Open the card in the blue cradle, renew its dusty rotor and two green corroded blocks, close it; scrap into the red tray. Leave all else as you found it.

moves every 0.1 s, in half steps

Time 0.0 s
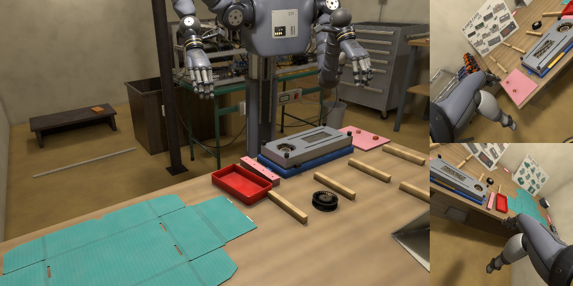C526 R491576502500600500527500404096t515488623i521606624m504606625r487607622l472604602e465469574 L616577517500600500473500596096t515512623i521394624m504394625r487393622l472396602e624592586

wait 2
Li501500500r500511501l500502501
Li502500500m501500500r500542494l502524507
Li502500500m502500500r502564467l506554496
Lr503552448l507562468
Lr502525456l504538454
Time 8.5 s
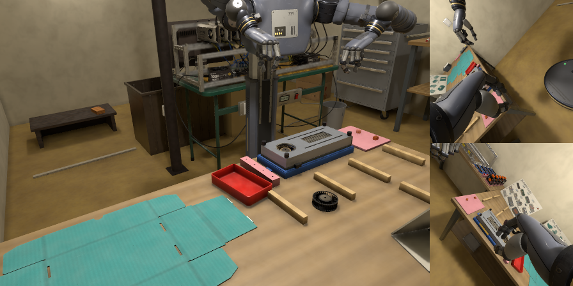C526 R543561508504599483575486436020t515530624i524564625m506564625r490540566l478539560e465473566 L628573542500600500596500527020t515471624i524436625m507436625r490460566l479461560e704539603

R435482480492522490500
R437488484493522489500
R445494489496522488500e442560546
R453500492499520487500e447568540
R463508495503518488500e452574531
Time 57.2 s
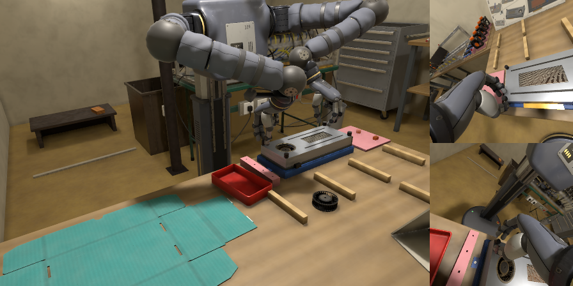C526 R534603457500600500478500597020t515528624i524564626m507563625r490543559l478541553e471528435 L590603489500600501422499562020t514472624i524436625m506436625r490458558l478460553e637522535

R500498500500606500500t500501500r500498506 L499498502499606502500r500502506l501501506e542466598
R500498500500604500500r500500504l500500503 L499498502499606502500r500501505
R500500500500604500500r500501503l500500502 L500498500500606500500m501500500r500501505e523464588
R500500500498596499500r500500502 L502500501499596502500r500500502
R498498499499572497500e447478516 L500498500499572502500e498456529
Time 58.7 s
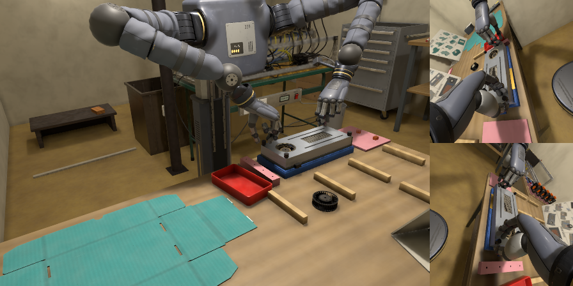C526 R534602457500600500599500515020t515529624i524565625m507564625r490541566l479539560e440518441 L589602489501600501568499573020t515471624i523436625m507436625r490460566l479461560e643507558

R500500500500528500500 L501500503499530502500e521562527
R500500500501542503500 L502500501500544500500e517574518
R500500500501558503500 L500500500500560500500e510574499
R501500498500570500500 L500500500500568500500
R501500498498584499500 L500502500500582500500
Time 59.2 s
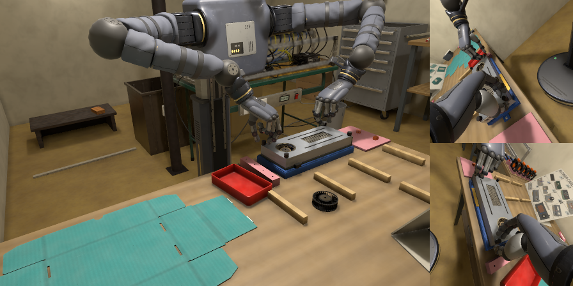C526 R534602457499600500595501468020t515529624i524565625m507564625r490541566l479539560e439527441 L590602489500600501594500534020t515471624i523436625m507436625r490460566l479461560e647524559

R500500500498596499500 L500502500500596500500
R501500498498604499500e590538474 L500500500500604500500e470514417
R501500498500606500500 L500500500498606499500
R502500501499606502500e621538482 L500500500498606499500e458500414
R501502503501606503500e621534492 L500500500501606498500
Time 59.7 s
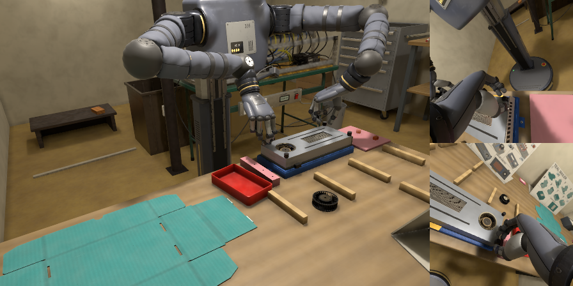C526 R534602457501600500529500404020t515529624i524565625m507564625r490541566l479539560e461538436 L589602489500600499582500443020t515471624i523436625m507436625r490460566l479461560e639529539

R501500503501606503500e616498496 L500500500501608498500
R499500502501604503500e610462501 L500500500499606497500e453480432
R500502500498584503500e585456504 L502504501499582497500
R499506502500556504500e555470507 L502506501501554498500
R499506502501528503500 L500506500501528498500
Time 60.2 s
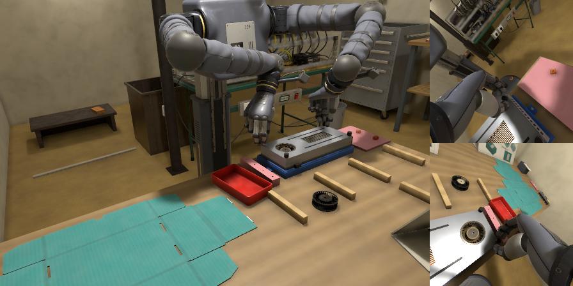C526 R534603457501600500454500411020t515529624i524565625m507564625r490541566l479539560e485533436 L589603489500600500519500402020t515471624i523436625m507436625r490460566l479461560e629526524

L500504500
hold
R500500500500500500500
hold
Rt500503500i500499500m500498500 Lt500497500i500503500m500503500
Rt500505500i500496500m500495500 Lt500495500i500505500m500505500
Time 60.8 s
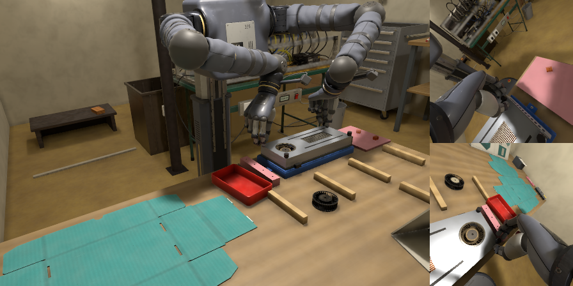C526 R534603457500600500447500415018t515531624i524564625m507563625r490541566l479539560e485533436 L590604489500600500511500401017t515469624i523437625m507437625r490460566l479461560e629526523

Rt500505500 Lt500495500i500505500m500505500
Rt500505500i500496500m500495500 Lt500495500i500505500m500505500
Rt500505500i500496500m500495500 Lt500499500i500505500m500505500
Rt500499500i500496500m500495500 Lt500500499i500505500m500506500
Ri500496500m500495500 Li500506500m500506500
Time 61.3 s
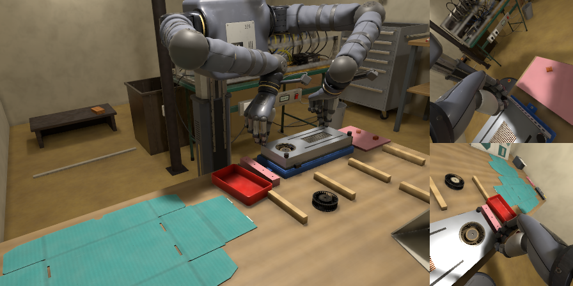C526 R534603457500600500447500415008t515534625i524558625m507556625r490541566l479539560e485533436 L590604489501600500511500401008t515467624i524444626m507444626r490460566l479461560e629526523

Rt500499499i500496500m500495500 Li500506500m500500499
Rt500505499i499500500m500499499 Lt500493499i500502499m499502498l500499499
Rt501510498i499498499m499498498r500500499l500500498 Lt501488497i499503497m499504497r500500498l500499498
R502500501500498500500t501512497i499497498m499497497r500500497 L500500500499498502500m499505498r500500497l501500497
R500500500500466500500l501500497e497458498 L500500500500466500500i499504498m500505498l501500497e503500502
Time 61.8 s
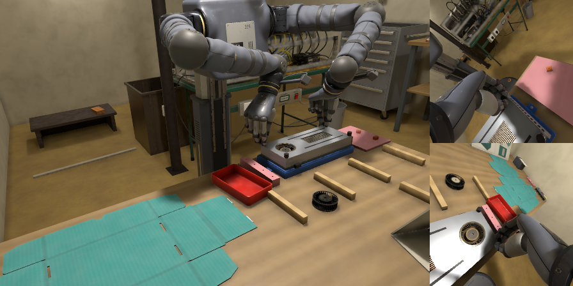C526 R535604457500600500450500413004t515536624i523557625m506554625r490541564l479539558e485533436 L590604489500600500515500401005t515465624i524446625m506445625r491460563l479461557e629526523

R498500499500424500500i499495498m500496498r500500497e474438496 L499500502500424500500t501491498r500500497
R498500499500402500500t501510497r500500497l501501497 L499498502500402500500r500500497l500500498
R500498500500398500500t501511496i499494498 L501498503499398502500t501490497i498505498l500500498
R500500500501398498500t501512496m500495498r500500497l500500498 L500500500499398502500t502488496m499505497r499500497l500500498e546502577
R501500503501398498500l500500498e391480504 L500500500500396500500t503487496i498505498m499507497l500499498
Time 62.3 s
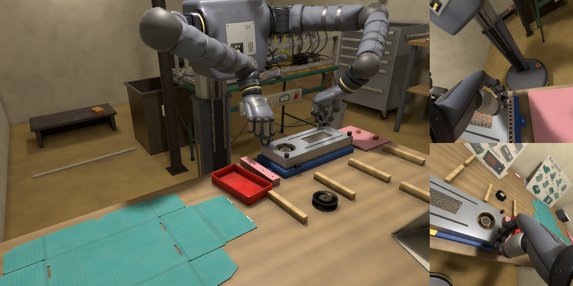C526 R534604457500600500538500407004t515537624i524557625m506554625r490540560l479540554e470521435 L590604489501600500587499451004t514465624i523446625m506445625r490460559l479461554e639528537

R501500503500396500500r500501497l500500498e374506512 L502500501500396500500i499506498r500499497l500499498
R501500503500396500500l500501498 L502500501499398502500t502491498i499505499m500504499r500499498l500499498
R502500504501396498500 L502500501499398502500i499505498m500504498r500499498l500499498e525484580
R502500504503398499500r500501498l500501499 L502500501500398500500t501490497i498506498m500505498r500499499
R502498504501422498500 L500500500500422500500t501488496m500506497l500499499
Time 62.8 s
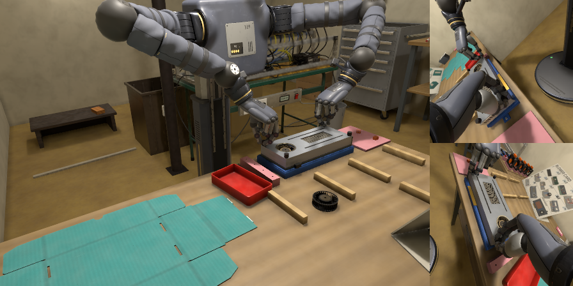C526 R534604457499600500597501476004t515537624i524557625m507554625r490542557l478541552e445515440 L590604489501600501591499542004t515464624i524445625m506445626r490459557l478459551e646523558

R502498504501450498500 L500500500499450502500i498507497r500498499
R502500504501466498500 L502500501498466499500t502489496i499506497e500472512
R502500504502470501500e529460502 L502500501498470499500t502491497i499505498m500504498
R501500506502470501500e521474501 L500500500500470500500t501492498
R501500506502470501500e512490500 L502500501500470500500
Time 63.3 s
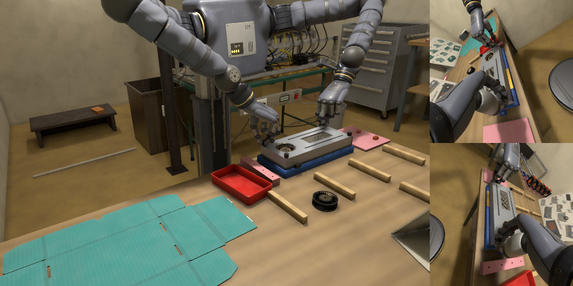C526 R534604457500600500600500508003t515537624i524557625m507554625r490542556l478541552e450505441 L590604489500600500573500568004t515465624i524445625m507445625r490457556l478458551e646516561

R500498504500470500500e506498499 L501500503500472500500e494474498
R500500504500470500500e504504498 L499500502500472500500e498490503
R502500504500470500500 L499500502500470500500e506510513
R501498506500470500500 L499500502500470500500
R501498506502470501500e471562493 L499500502502470501500e511542524
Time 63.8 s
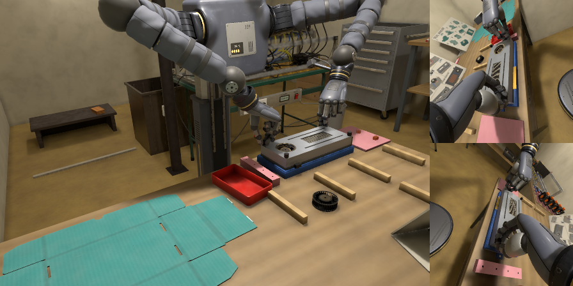C526 R534604457500600499594500535004t515536624i524557625m507554625r490542556l478541552e448510440 L589604489500600501552499585005t514465624i524446625m507445625r490457556l478458551e646515563

R501498506502470501500 L499500502500470500500t502491497
R501498506500468500500t501513496m499496499r499501499l500501499e486552496 L502500501500470500500t503490497m499506498
R501498506500464500500 L502500501500466500500t503488496i499505498m499506497
R500498504502446501500e505558492 L501500503500446500500t503490497
R500500504502426501500 L502500501500424500500t502491497i499505498m500505498
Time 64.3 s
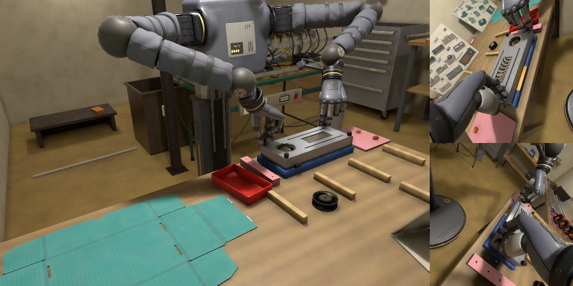C526 R534604457500600500573500568003t515536624i524556625m506553625r490543556l478542551e445524439 L590604489500600501515499599004t515464624i524445625m506445625r490457556l478458551e648526566

R500500504502410501500 L500500500500410500500
R500498504500400500500e576516482 L500500500500402500500t502490497i498506498
R500500504500396500500 L500500500500398500500t502488496i498507497m500506497e475540408
R500500504500396500500 L499500502500396500500
R500498504501396503500e594502493 L500500500501396498500e459540401
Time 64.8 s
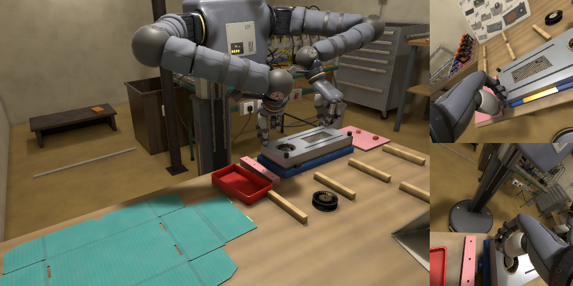C526 R535604457501600500489500599003t515536624i524556625m506553625r490543555l478542551e464530435 L590604489499600500430499571004t515465624i523446625m507445625r490457556l478458551e643538548

R498498503499396502500 L499500502501396498500t502487496e449514397
R498500503499396502500e588488504 L499500502501396498500i499506498e448472399
R499500502499396502500e582480509 L499500502503398499500e450444411
R499498502499422502500t500514495m500498498 L499498502503424499500e459452438
R499498502499464502500 L499498502501464498500
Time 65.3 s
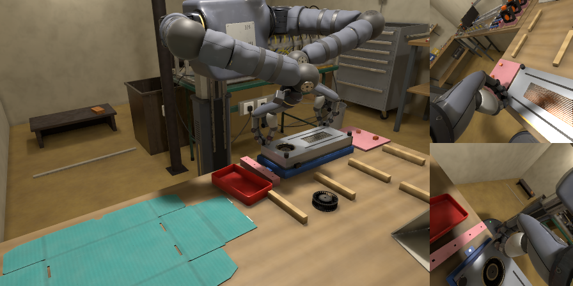C526 R535604457501600501420500560003t515536624i524556625m506553625r490543555l478542551e485527436 L590604489500600499400500498004t515465624i524446625m507445625r490457556l478458551e631533526

hold
Lt502491497i498505498m499505498
hold
hold
Lm500504498
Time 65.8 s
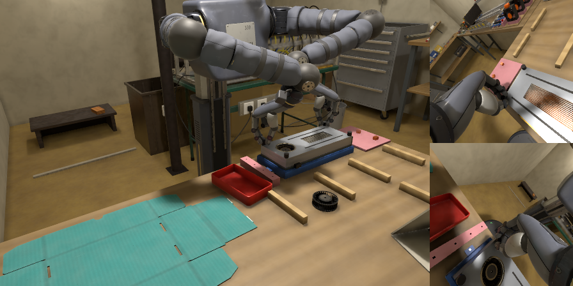C526 R535604457500600501419500559003t514537624i524556625m506554625r490543555l478542551e486527436 L590604489500600500400500497004t515465624i523446625m506445625r490457556l478458551e630532525

hold
L501498503
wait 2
Rt500509497i499496499m500498499 Lt501493498i499504499m500503499e499488497
R498496503497504501500t500503500i500499500m500499500 L499496502500504500500t500498500i500501500m500501500
R496492502499516502500t500499500i500501500m500501500e493490500 L498492503500516500500t500501500i500499500m500499500e501472498
R497492501499532502500t500498500i500502500m500502500 L501490503500532500500t500502500i500498500m500498500e505464508
